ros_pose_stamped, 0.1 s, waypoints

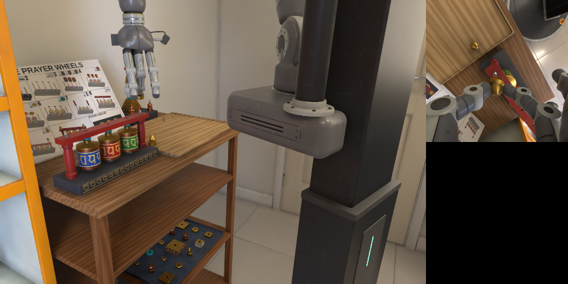R 485 209 219, -5 2 -100, -95 31 5, 16, tips 0 -21 175, 30 94 176, 0 18 178, -30 96 176. Base. Camera -381 669 396, 71 -62 -34, -65 -76 2
pose: {position: {x: 0.4848, y: 0.2090, z: 0.2189}, orientation: {x: 0.588, y: -0.808, z: -0.020, w: 0.014}}
gripper: {position: 0.0161}
thumb: {thumb_x: 0.0000, thumb_y: -0.0212, thumb_z: 0.1755}
index: {index_x: 0.0303, index_y: 0.0941, index_z: 0.1759}
middle: {middle_x: 0.0000, middle_y: 0.0182, middle_z: 0.1775}
ring: {ring_x: -0.0303, ring_y: 0.0959, ring_z: 0.1759}
base: {forward: 0.0000, left: 0.0000, turn_left: 0.000}

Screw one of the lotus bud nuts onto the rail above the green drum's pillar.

pose: {position: {x: 0.4847, y: 0.2083, z: 0.1932}, orientation: {x: 0.587, y: -0.809, z: -0.020, w: 0.013}}
gripper: {position: 0.0014}
thumb: {thumb_x: 0.0000, thumb_y: -0.0127, thumb_z: 0.1723}
index: {index_x: 0.0303, index_y: 0.0950, index_z: 0.1758}
middle: {middle_x: 0.0000, middle_y: 0.0060, middle_z: 0.1725}
ring: {ring_x: -0.0303, ring_y: 0.0964, ring_z: 0.1758}
base: {forward: 0.0002, left: 0.0000, turn_left: -0.001}
